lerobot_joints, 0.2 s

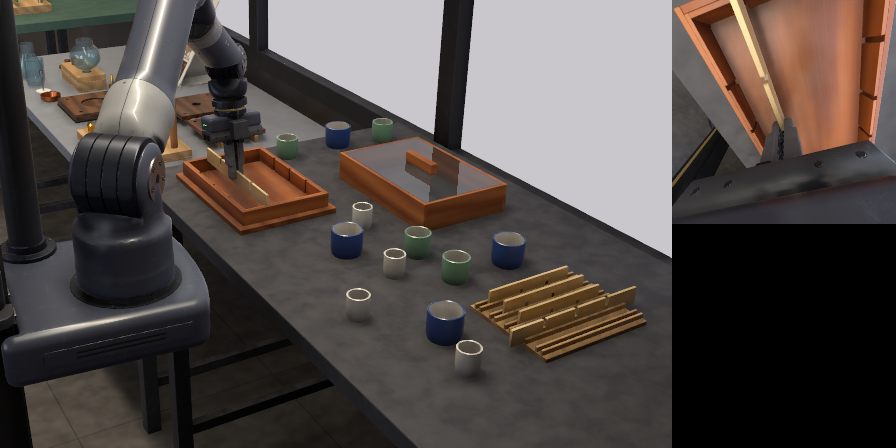R joints -55 57 67 -6 62 141, 383 419 61, 2 -14 -99, 99 11 0, 4. Torso joints 566. Base. Camera -187 -1210 790, 40 81 -44, 90 -43 3
{"j1.pos": -54.7, "j2.pos": 57.0, "j3.pos": 66.9, "j4.pos": -6.2, "j5.pos": 62.2, "j6.pos": 141.5, "grip.pos": 4, "t1.pos": 566.4, "forward.pos": 0.0, "left.pos": 0.0, "turn_left.pos": 0.0}

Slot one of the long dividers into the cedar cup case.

{"j1.pos": -54.7, "j2.pos": 57.5, "j3.pos": 66.9, "j4.pos": -6.4, "j5.pos": 61.8, "j6.pos": 141.6, "grip.pos": 0, "t1.pos": 566.3, "forward.pos": 0.0, "left.pos": 0.0, "turn_left.pos": 0.0}
